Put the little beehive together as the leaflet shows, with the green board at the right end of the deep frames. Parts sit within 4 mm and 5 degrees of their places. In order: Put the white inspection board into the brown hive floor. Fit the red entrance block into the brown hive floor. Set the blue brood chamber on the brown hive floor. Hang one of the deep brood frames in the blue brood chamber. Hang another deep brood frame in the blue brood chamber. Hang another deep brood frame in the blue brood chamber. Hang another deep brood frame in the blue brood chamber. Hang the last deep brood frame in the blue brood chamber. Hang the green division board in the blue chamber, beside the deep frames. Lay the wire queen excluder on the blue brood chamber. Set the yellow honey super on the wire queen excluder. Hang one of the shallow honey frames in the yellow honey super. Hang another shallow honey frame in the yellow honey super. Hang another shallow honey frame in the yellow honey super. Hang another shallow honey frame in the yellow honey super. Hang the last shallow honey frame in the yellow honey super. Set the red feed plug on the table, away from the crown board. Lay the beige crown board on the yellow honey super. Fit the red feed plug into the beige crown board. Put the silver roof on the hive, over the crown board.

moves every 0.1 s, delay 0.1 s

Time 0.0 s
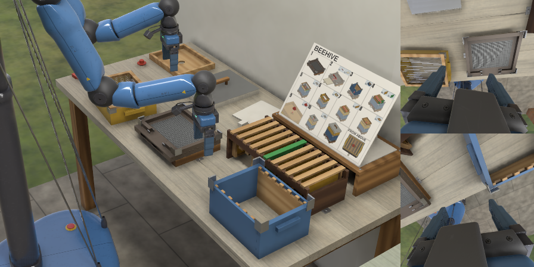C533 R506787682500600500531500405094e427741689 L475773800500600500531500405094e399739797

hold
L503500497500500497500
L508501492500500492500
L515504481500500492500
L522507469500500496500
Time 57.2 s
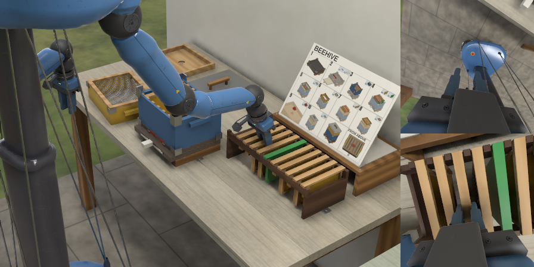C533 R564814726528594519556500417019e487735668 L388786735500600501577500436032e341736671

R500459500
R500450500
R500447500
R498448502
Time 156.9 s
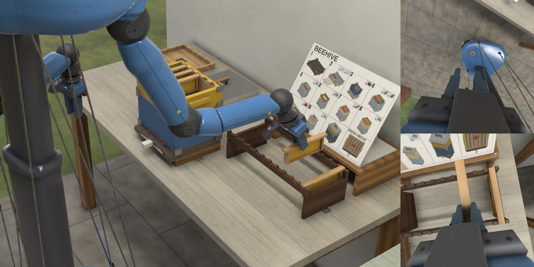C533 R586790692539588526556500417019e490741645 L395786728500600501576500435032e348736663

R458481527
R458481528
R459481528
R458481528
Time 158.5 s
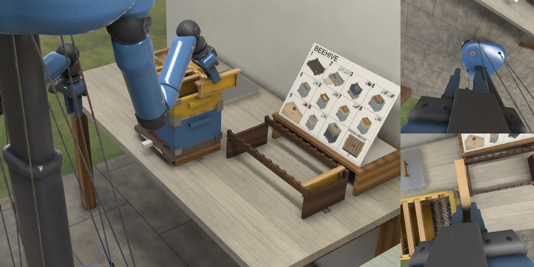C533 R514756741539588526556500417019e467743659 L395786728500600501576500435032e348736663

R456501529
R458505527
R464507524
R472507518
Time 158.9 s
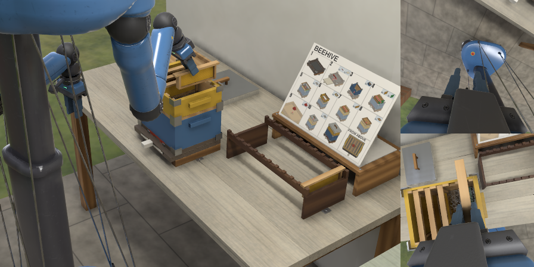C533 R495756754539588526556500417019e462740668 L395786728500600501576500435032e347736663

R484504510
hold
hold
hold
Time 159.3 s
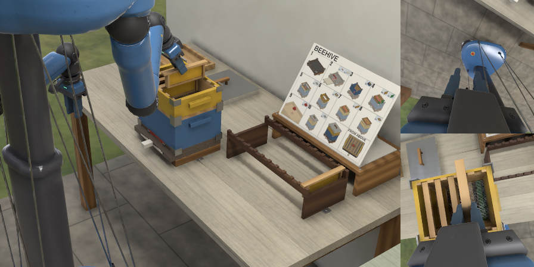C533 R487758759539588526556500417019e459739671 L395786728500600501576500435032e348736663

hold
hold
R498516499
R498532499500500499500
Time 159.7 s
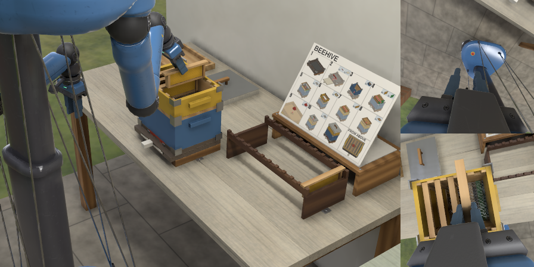C533 R488758759539588527556500417019e459739670 L395786728500600501576500435032e348736663

R499536499
R500531499
R500525499
R500519499
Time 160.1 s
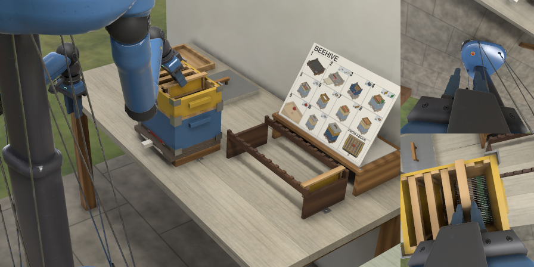C533 R487772759540588526556500417019e459741666 L395786728500600501576500435032e348736663

R500509500
hold
hold
R500501500500500500510
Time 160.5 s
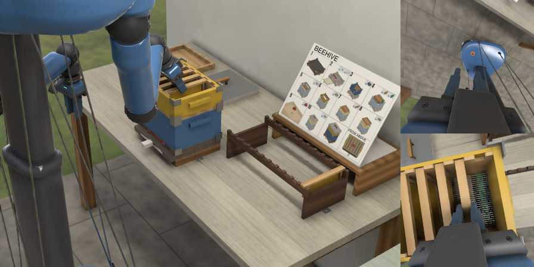C533 R487777759540588527556500417019e459741665 L395786728500600501576500435032e348736663

R500501500500500500508
hold
hold
R500491500
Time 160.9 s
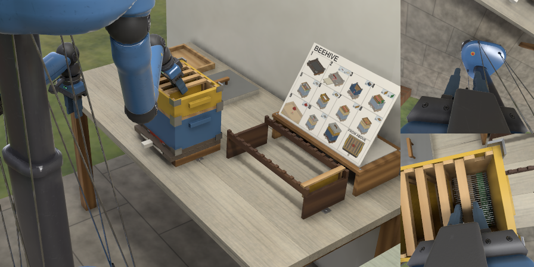C533 R487778759540588527556500417027e459741665 L395786728500600501576500435032e348736663

R500477500
R508473494
R523478483
R536488473
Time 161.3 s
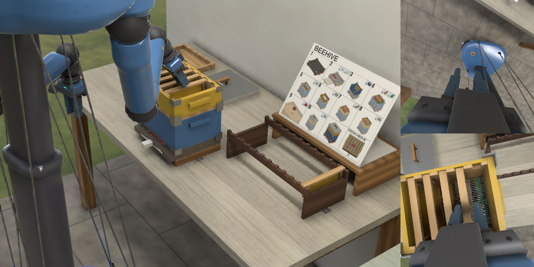C533 R490769757540588527556500417027e459741666 L395786728500600501576500435032e348736663

R542497469
R544503468
R544506469
R543508469
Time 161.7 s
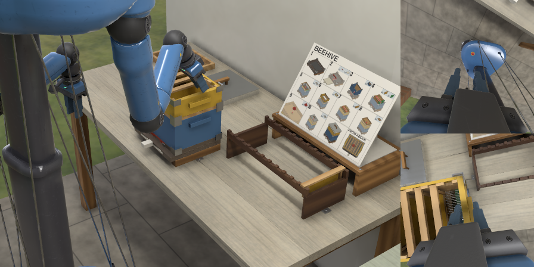C533 R508768743539588527556500417027e463744657 L395786728500600501576500435032e348736663

R542510469
R541512470
R541514470
R542515469
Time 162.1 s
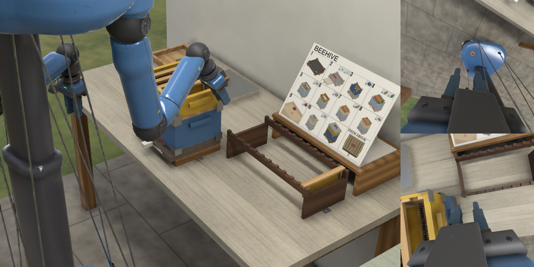C533 R526773729539588527556500417027e466746648 L395786728500600501576500435032e348736663

R542515469
R542515470
R541515470
R541514470
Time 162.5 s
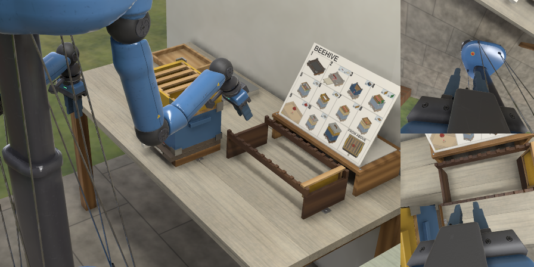C533 R545780715539588527556500417027e468746643 L395786728500600501576500435032e348736663

R541514470
R541514470
R542514470
R542514470
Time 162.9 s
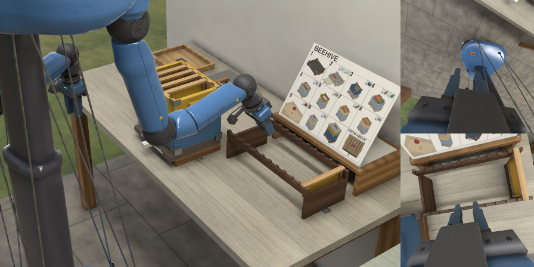C533 R563786702539588527556500417027e473746642 L395786728500600501576500435032e348736663

R542515470
R541515470
R541514470
R541514470
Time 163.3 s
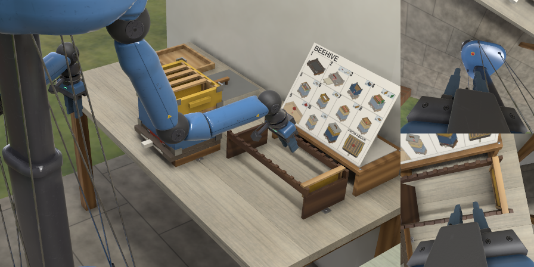C533 R581793688539588527556500417027e483743642 L395786728500600501576500435032e348736663

R541514469
R538513472
R532510477
R521506485
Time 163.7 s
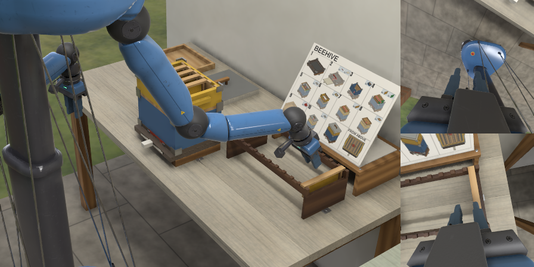C533 R598800675539588527556500417027e496738640 L395786728500600501576500435032e348736663

R509502493
hold
hold
hold
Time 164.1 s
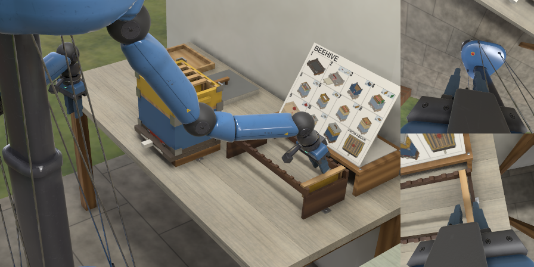C533 R602801672540588527556500417027e502735640 L395786728500600501576500435032e348736663

R501514502
R502527503
R501529502
R501524501
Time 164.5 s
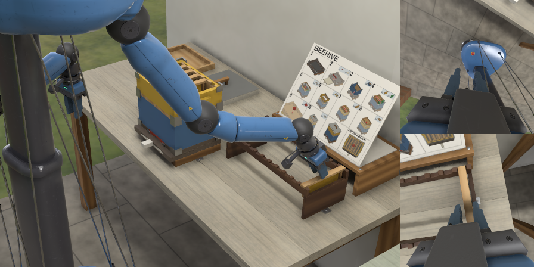C533 R603808673539588527556500417027e504734640 L395786728500600501576500435032e348736663

R499515500
hold
hold
R500499499500500501473
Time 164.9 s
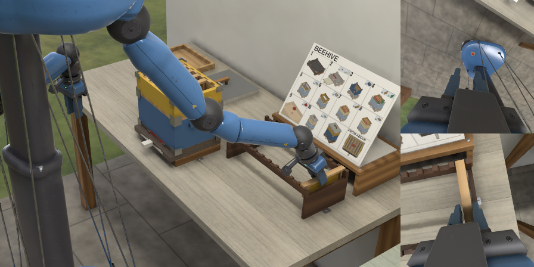C533 R603814673540588527556500417027e507732641 L395786728500600501576500435032e348736663

hold
hold
hold
hold
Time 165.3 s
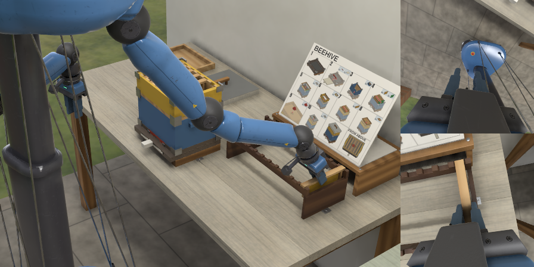C533 R603813672539588527556500417019e507732641 L395786728500600501576500435032e348736663

hold
R499498500
R500487500
R500474500
R500462500
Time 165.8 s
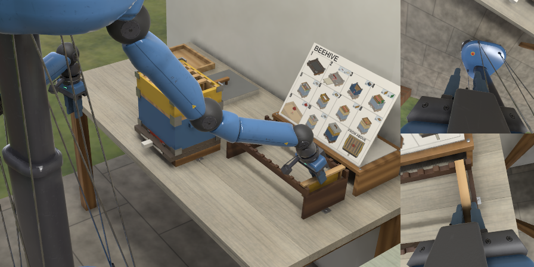C533 R603811672539588527556500417019e506733641 L395786728500600501576500435032e348736663

R497455502
R485458510
R471466520
R462475527
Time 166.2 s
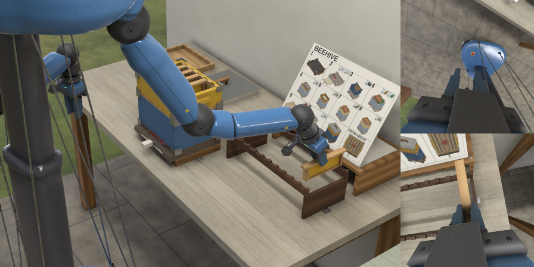C533 R600794674539588527556500417019e499737640 L395786728500600501576500435032e348736663

R458480530500500500500
R456483531
R456483531
R457483530
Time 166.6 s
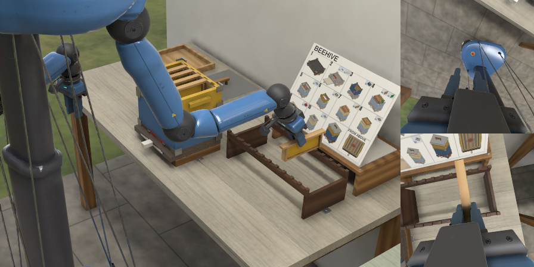C533 R582784687539588526556500417019e486742642 L395786728500600501576500435032e348736663

R457483530
R456484531
R456484531
R456483531
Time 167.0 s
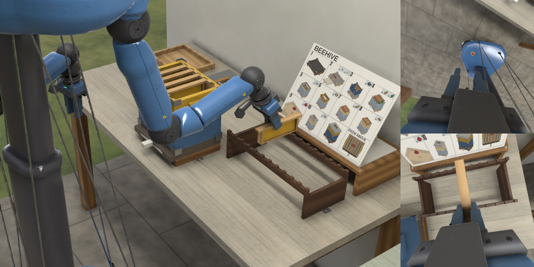C533 R564776700539588526556500417019e476745643 L395786728500600501576500435032e348736663

R456482531
R456483531
R456484530
R456483530
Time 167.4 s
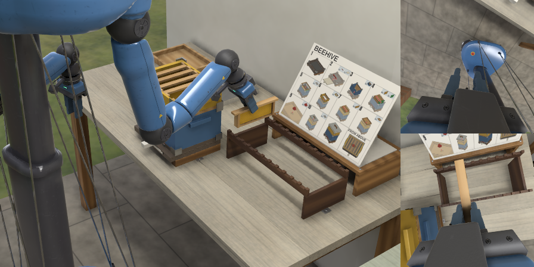C533 R545768714540588526556500417019e470746644 L395786728500600501576500435032e348736663

R456483531
R457483531
R457483530
R456483530
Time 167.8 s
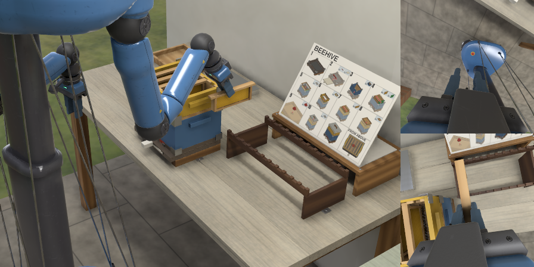C533 R526761727540588526556500417019e467745649 L395786728500600501576500435032e348736663

R456486531
R455492531
R456499530
R462505526
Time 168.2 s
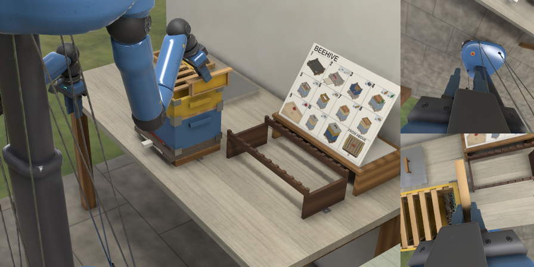C533 R506755741539588526556500417019e464743659 L395786728500600501576500435032e347736663

R471509520
R484507511
hold
hold
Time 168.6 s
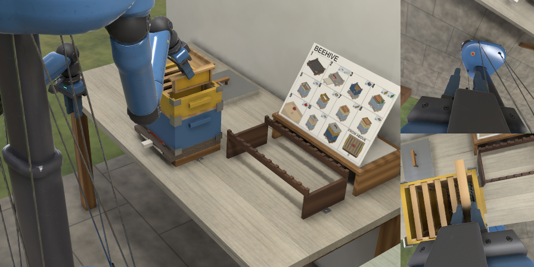C533 R494758750539588526556500417019e461742663 L395786728500600501576500435032e348736663

hold
hold
hold
R500516499
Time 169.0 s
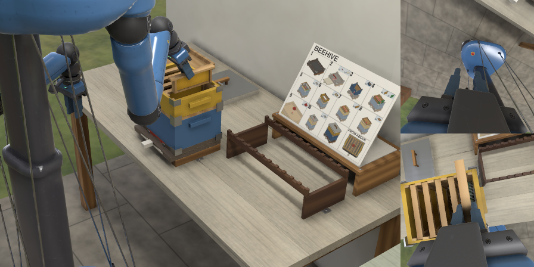C533 R494758750539588527556500417019e461742663 L395786728500600501576500435032e348736663

R500532498
R500535498500499499500
R500531499
R500525500
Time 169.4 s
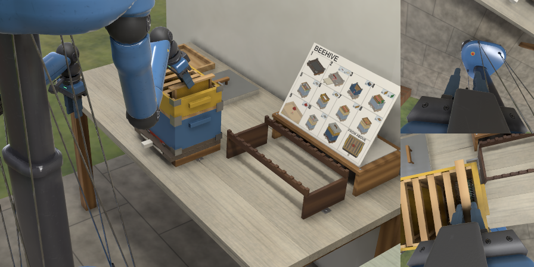C533 R494769750539588526556499417019e460743659 L395786728500600501576500435032e348736663

R500518500
R500509500
hold
R500501499
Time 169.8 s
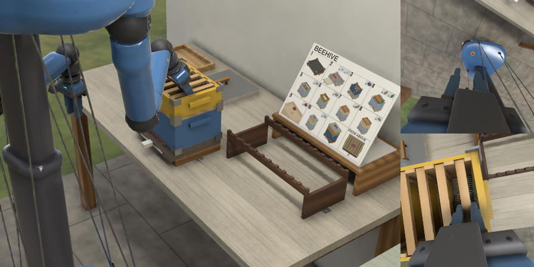C533 R494777750540588527557500418019e460744657 L395786728500600501576500435032e348736663

hold
R500501499500500500510
R500501499499500500508
hold
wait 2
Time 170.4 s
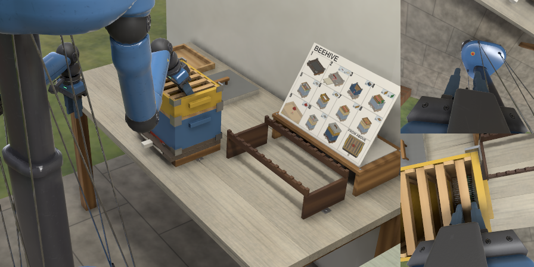C533 R494777749540588526557499418027e460744657 L395786728500600501576500435032e348736663

hold
R500497500
R500485500
R500473501501500500513
R500474501
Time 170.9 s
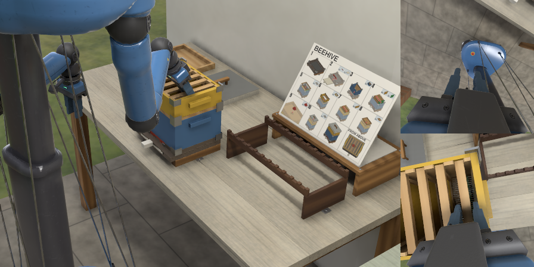C533 R494775749540588526557499418027e460744657 L395786728500600501576500435032e348736663

R500483500
R500492499
hold
hold
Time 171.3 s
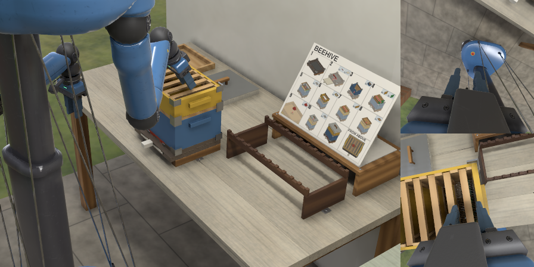C533 R494767750540588527557500418040e460743659 L395786728500600501576500435032e348736663

R500500500
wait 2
B501502501
B504506502
B508511503
B513518505
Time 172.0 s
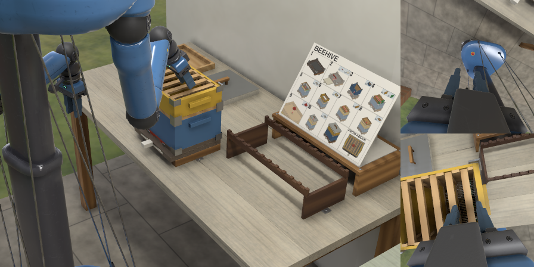C533 R493767751539588528557500418040e460743661 L394786729500600501576500435032e347736664

R499501503499500500500 B517524508
B521530510
B525535511
B529540512
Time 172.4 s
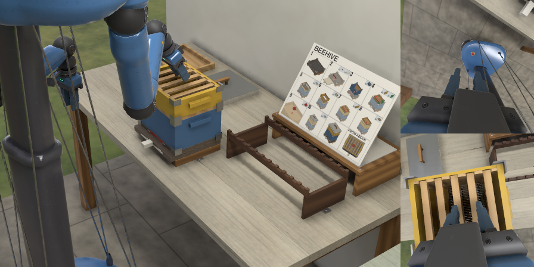C533 R487767767539588528559500419040e457743674 L388786743500600501578500437032e344736675

B531543514
B533547515
B535551516
B538554517
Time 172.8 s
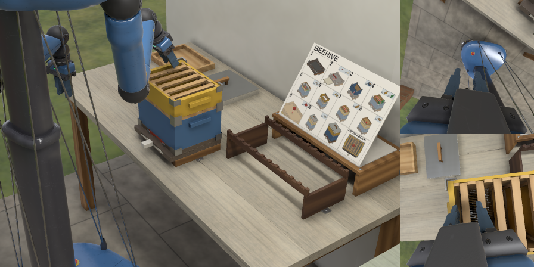C533 R476767794537588530562500422040e450743699 L378786766500600501580500440032e337736695

B539555518
B540557519
B540558519
R500499500 B540557518
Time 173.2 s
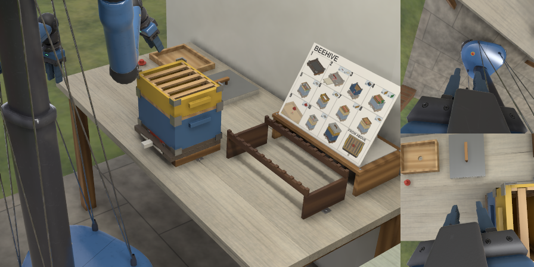C533 R459767828536588531567500426040e439743730 L364786794500600501583500445032e327736720

B540556518
B539555518
B538554517
B536551516
